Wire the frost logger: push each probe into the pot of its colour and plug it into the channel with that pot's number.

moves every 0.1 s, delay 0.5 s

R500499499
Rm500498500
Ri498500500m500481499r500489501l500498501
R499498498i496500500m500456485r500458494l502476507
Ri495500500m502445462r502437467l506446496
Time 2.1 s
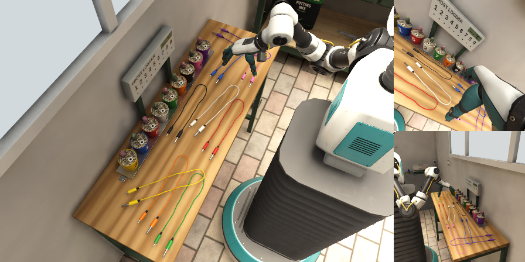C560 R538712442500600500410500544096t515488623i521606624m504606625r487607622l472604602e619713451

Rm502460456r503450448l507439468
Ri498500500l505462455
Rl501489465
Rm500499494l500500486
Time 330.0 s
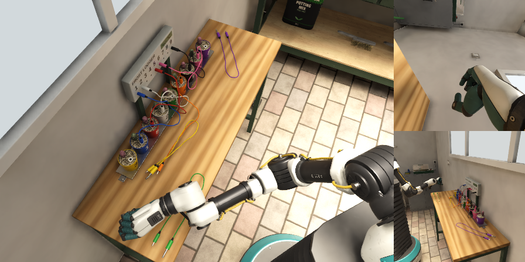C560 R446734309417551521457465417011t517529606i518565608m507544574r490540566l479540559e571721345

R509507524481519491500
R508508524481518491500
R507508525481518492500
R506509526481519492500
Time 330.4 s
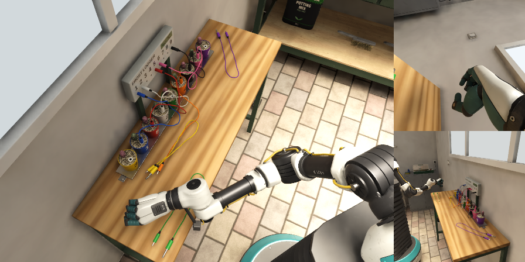C560 R451738320431567526433452444011t517529606i518565608m507544574r490540566l479540559e574719350

R506510527481519491500
R505510527482518491500
R504511528482518491500
R503512528482518491500
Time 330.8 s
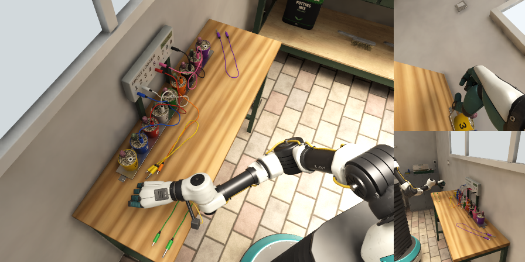C560 R455742329445580522417450474011t517529606i518565608m507544574r490540566l479540559e575715357

R503511528482518492500
R503512529482518492500
R503513530482518491500
R502511527483517492500
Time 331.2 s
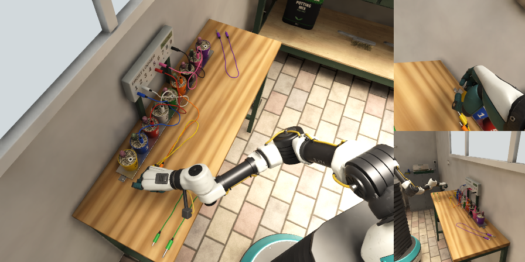C560 R457747341460591511409459510011t517529606i518565608m507544574r490540566l479540559e574710363

R501510525485515493500
R501508519488512494500
R501506514491509495500
R501502507495505498500
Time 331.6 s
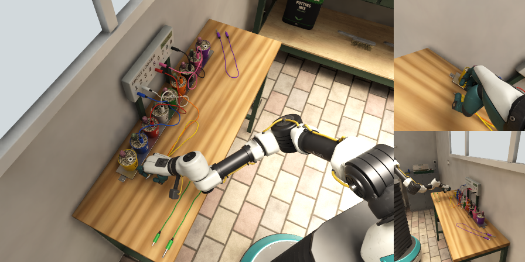C560 R459753352472596494412478543011t517529606i518565608m507544574r490540566l479540559e571702370

hold
hold
hold
hold
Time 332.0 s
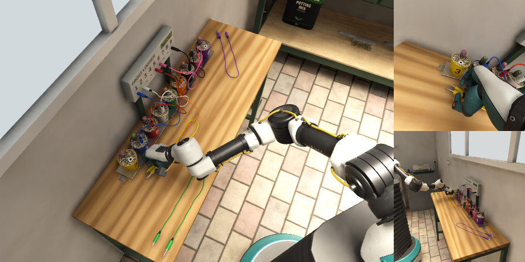C560 R460758362479595478422497562011t517529606i518565608m507544574r490540566l479540559e568698372

hold
hold
hold
Rt500501500i500499500
Rt501506498i501494498m500500498r500500498l500500499
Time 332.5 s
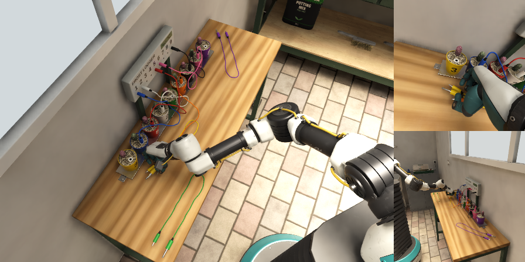C560 R460759363480595476424500565011t517529606i518565608m507544574r490540566l479540559e568697373

Rt500502499i500497499m500499500r500500499l500499500
Rt501507497i501493497m500500498r500500498l500500498
Rt500498501i500502501m500500501r500500501l500500501
Rl500500501
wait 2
R495502491501501499500
R490506483501503499500
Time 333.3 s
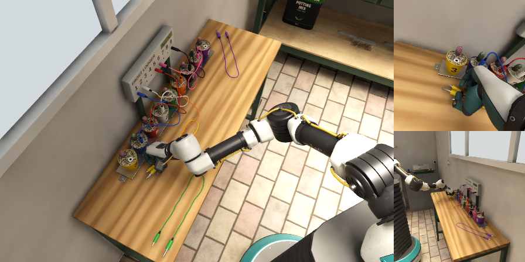C560 R460759363480595476424500565002t518534604i518560605m507544573r490540565l479539558e568697373

R488509479500503500500
R489510481500503500500
R492512487
R495513493
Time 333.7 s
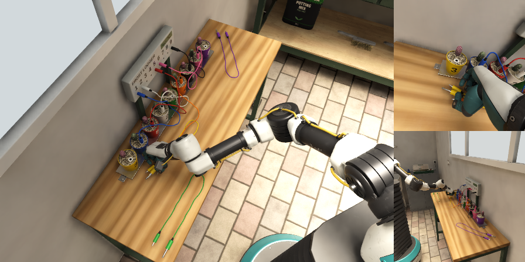C560 R459759362480595477424500565008t518531606i518563607m507544574r490540566l479539560e567699371

R498511498
R499508499
R501504499
hold
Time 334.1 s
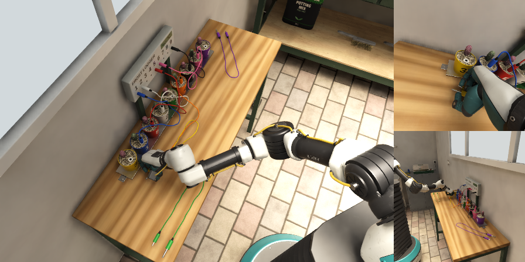C560 R455763355480595477427500568008t518531606i518563607m507544574r490540566l479539560e563710358

hold
hold
Rt500504501i500496501
hold
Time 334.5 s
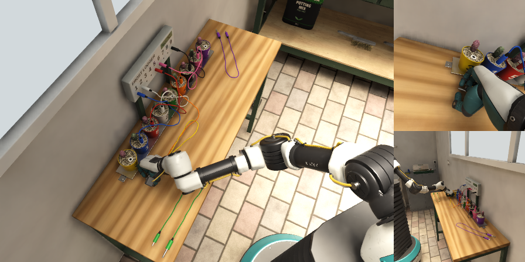C560 R453768354479595478427500568008t518531606i518563607m507544574r490540566l479539560e562712355

R501501499t500504500i500495500
Ri501495500
Rt500502500i501495500
Ri501495500
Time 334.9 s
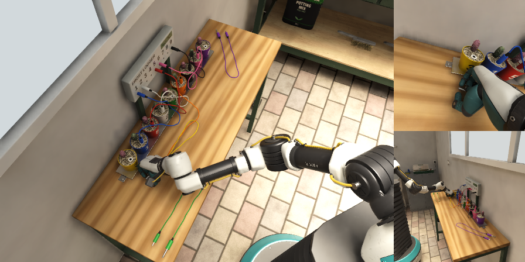C560 R453768354479595478427500568008t518531606i518563607m507544574r490540566l479539560e563712354

Rt500497500i501495499
Rt500501498i500497498m500500499r500500499l500500499
Rt501506496i501494496m500500497r500500497l500500497
Rt501511494i501493495l501500497
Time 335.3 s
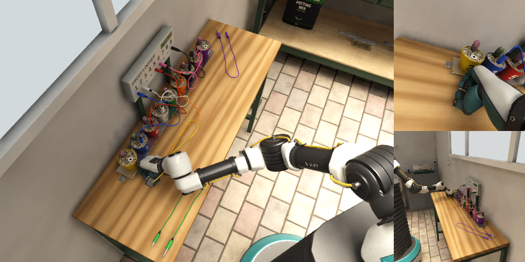C560 R453768354479595478427500568000t518535606i519557608m507544574r490540566l479539560e562712354

Rt501509496m500500497r500500497
Rt501510495i502491495m500500497r500500497l501501498
Rm500500497l500500498
Rm500500497r500500497l500500498
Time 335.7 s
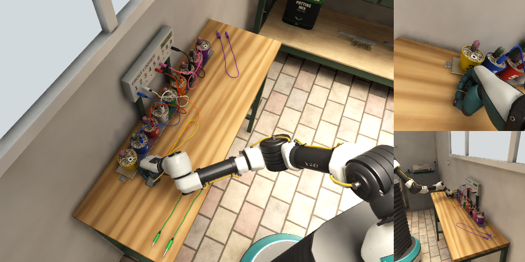C560 R453768354479595478427500568000t518535606i519553607m507544574r490540565l479539559e562712354

Rm500500497r500500497l500500498
hold
Rm500500497r500501498l500501498
hold
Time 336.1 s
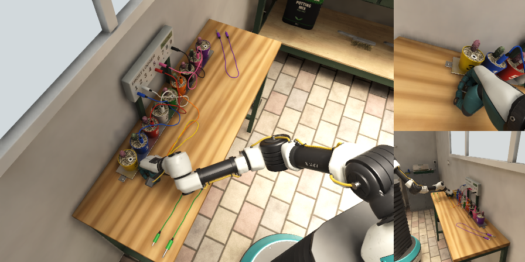C560 R453768354479595478427500568000t518537605i519553607m507544569r490540561l479540556e562712354

hold
R500499498t501510495m500501498r500501499l500501499
R499497497
R496496493
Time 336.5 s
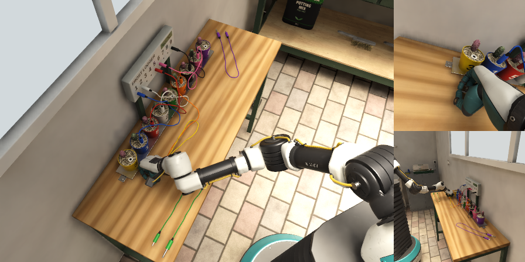C560 R453768354479595478427500568000t518537605i519552607m507544566r490540558l479540553e562712354

R494497489t500507497i501494496r499501499l500501499
R494498485t500504499i501496498
R495498483r499501499
R496498480t501504498r500501499
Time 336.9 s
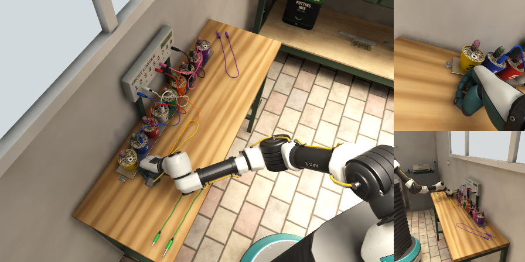C560 R453768354479595478427500568000t518537606i519552608m507545563r490541557l478541552e562712354

R497498479
R498499480
R499499483
R500499490
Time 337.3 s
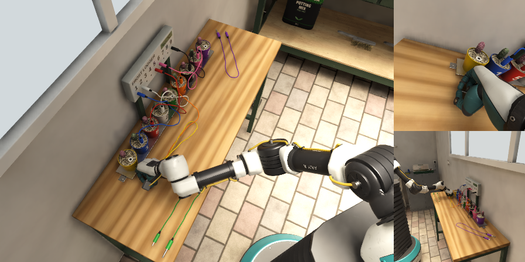C560 R451768349479595478427500568000t517537606i519553608m507545563r490542556l478542551e560714349

hold
hold
hold
R501498499
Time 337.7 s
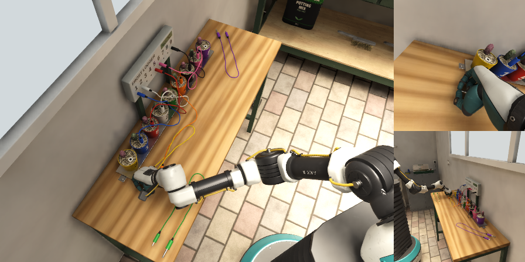C560 R449768341479595478427500568000t518537606i519553608m507545563r490543555l478542551e559717343

hold
hold
hold
R501499499t500503499i500497498
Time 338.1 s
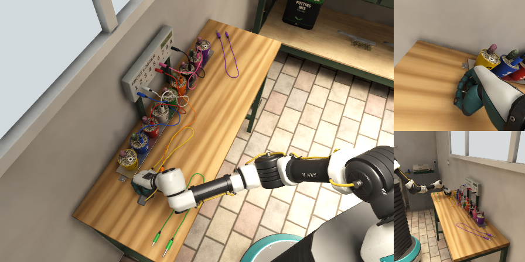C560 R449768340479595478427500568000t518537606i519553608m507545563r490543555l478542551e558717342

R501500499t500501499i500499499
Rt500499500i500501500
Rt500497500i500503500
Rt500495501i500505500
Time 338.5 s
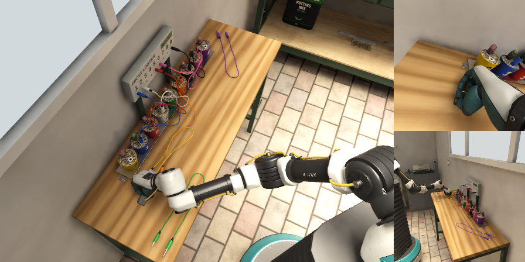C560 R449768340479595478427500568000t518537606i519553608m507545563r490543555l478542551e558717342

R501498500t500490501i499512500m500499505r500500503l500499502
R501493501t500491501i499512500m500498507r500499503l501497504
R502488501t500492501i499507500m500498507r500498507l500499504
R503486503500499501500t500500499i499501500m499500506r500499504l501498504
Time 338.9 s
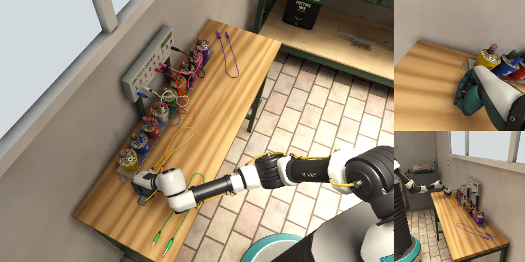C560 R449768340479595478427500568000t517536606i519554608m507545563r490543555l478542551e558717342

R505486507499498501500t500503500m499501504l501499505
R509488514497495502500m500501503r500500502
R512489520495492504500t500502500l500500502
R514491524494490505500m500500501r500500502l500500501
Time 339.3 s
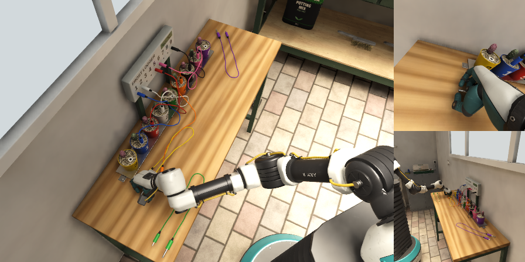C560 R449767340479595477427500568013t517527607i518566608m507543568r490542558l478540553e559716343

R515491524493489505500r500500502l500500501
R513492519494491504500r500500502
R509493513496493503500
R505496506498496501500r500499501
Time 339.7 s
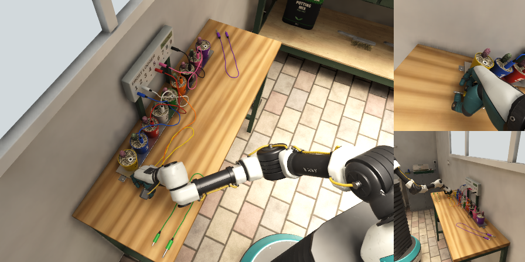C560 R452762344478594474423500564011t517528607i517566608m506544573r490541563l479539559e563711355

hold
hold
hold
hold
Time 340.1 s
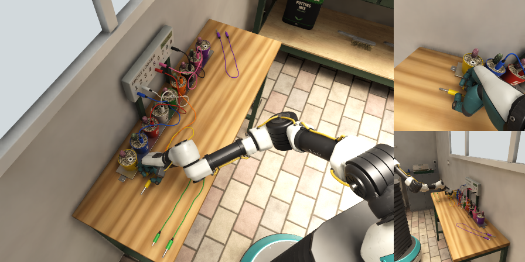C560 R457759353477590463415500553011t517529606i517565608m506543574r490541565l478539560e568699372

hold
R501498500
R501499500
R501499500
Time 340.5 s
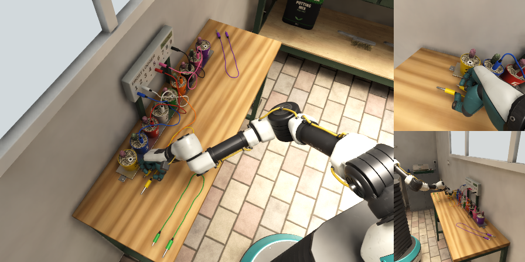C560 R458759354477589461414500551011t517529606i517565608m506543574r490540566l479539560e569697373

hold
hold
R498504494500499500500
R495510490500497501500
R494513488
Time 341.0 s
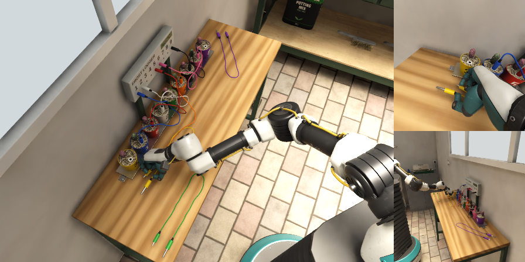C560 R458759354477589461414500551011t517529606i517565608m506543574r490540566l479539560e569697373

R495511490500498500500
R497510492
R499510495
R500508498
R501508499
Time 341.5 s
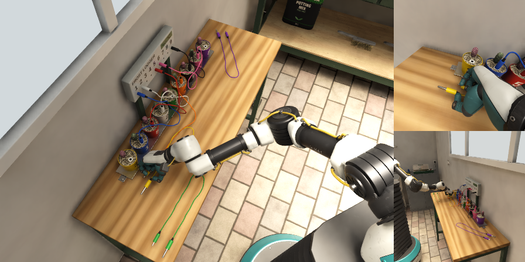C560 R456762352478589460413500549011t517529606i517565608m506543574r490540566l479539560e568703368

Rr500501501
R502508499
hold
hold
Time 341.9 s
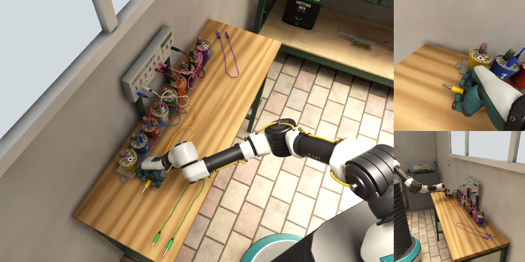C560 R455766350478589460412500547011t517529606i517565608m506543574r490540566l479539560e566707363

hold
hold
R503507498502501496500
R503507498506501493500
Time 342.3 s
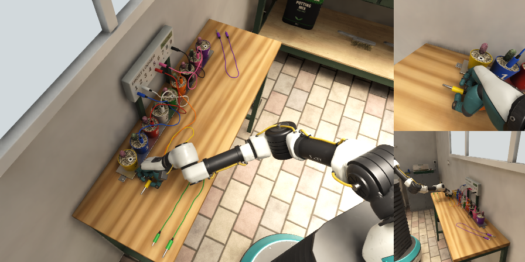C560 R455766350478590462412498547011t517529606i517565608m506543574r490540566l479539560e566707363

R503508498507501492500
R503509498505501493500
R503510498
R503510498500500498500
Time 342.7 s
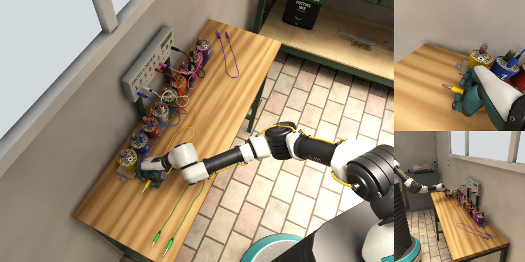C560 R455766350478590463412498547011t517529606i517565608m506543574r490540566l479539560e566708362

R504510499
R503510499r500500501
R503510499497501498500
hold
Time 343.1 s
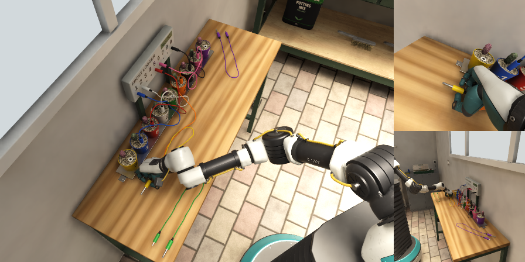C560 R455768350485595473412500548011t517529606i518565608m506543574r490541566l479539560e564710358

hold
R503509499t500505500i500495500r501500500
Rr500500499
Ri500495500r499500500
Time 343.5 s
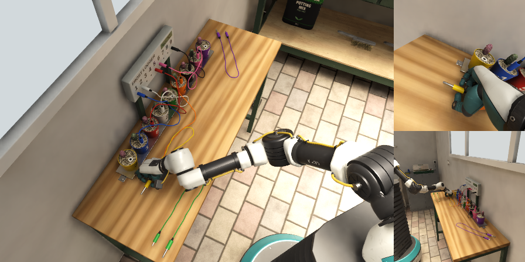C560 R455768350485596475412499547011t517529606i518565608m506543574r490540566l479539560e564710358

Rt500502500i501495500r499500500
Ri501495500
Rt500501498i500496497
Rt501510493i502489492m500500498r501500498l501500498
